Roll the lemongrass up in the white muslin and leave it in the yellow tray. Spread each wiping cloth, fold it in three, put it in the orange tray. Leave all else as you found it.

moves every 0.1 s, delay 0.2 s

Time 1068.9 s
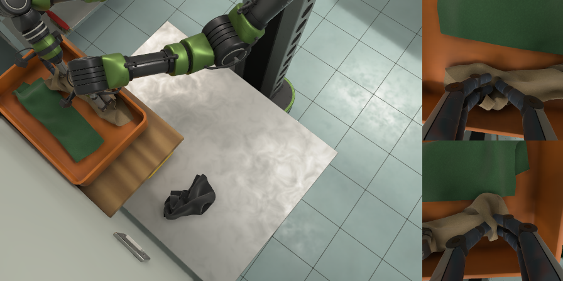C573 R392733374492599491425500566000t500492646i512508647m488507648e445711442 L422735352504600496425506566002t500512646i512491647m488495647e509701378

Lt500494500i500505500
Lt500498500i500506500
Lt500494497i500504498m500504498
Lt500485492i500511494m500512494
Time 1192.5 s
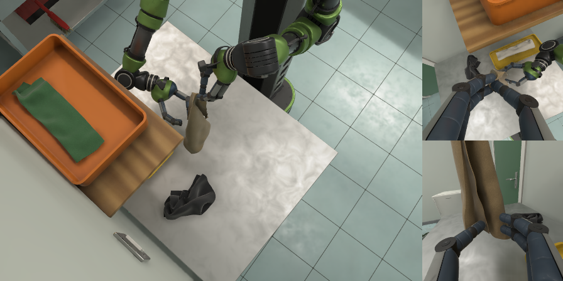C573 R477787358559510420420500441024t500479645i512520646m488520646e463718442 L494731355452582468464515592000t500506645i512497647m488496647e576729411

hold
hold
hold
hold
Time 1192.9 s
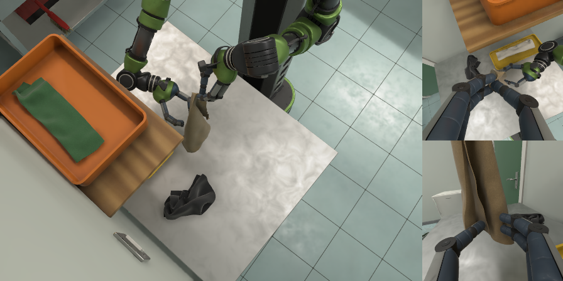C573 R477787358559510420420500441024t500479645i512520646m488520646e464719442 L494731355452582468464515592000t500506645i512497647m488496647e576729411

hold
hold
hold
hold
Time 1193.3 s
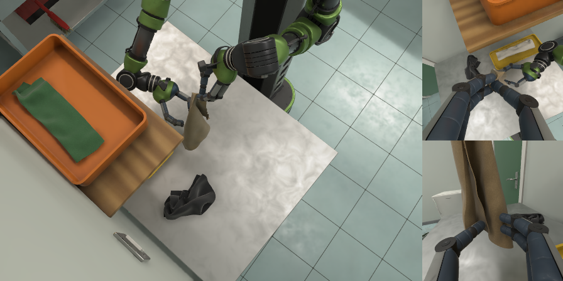C573 R477787358559510420420500441024t500479645i512520646m488520646e464719442 L494731355452582468464515592000t500506645i512497647m488496647e576729411

hold
hold
hold
hold
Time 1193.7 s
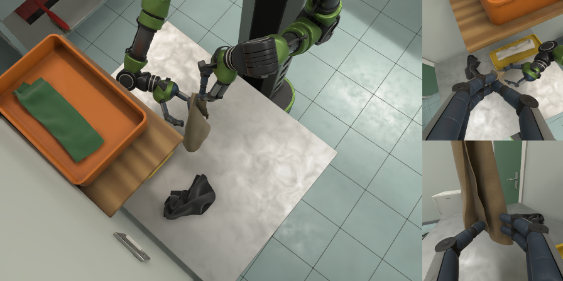C573 R477787358559510420420500441024t500479645i512520646m488520646e464719442 L494731355452582468464515592000t500506645i512497647m488496647e576729411

hold
hold
hold
hold
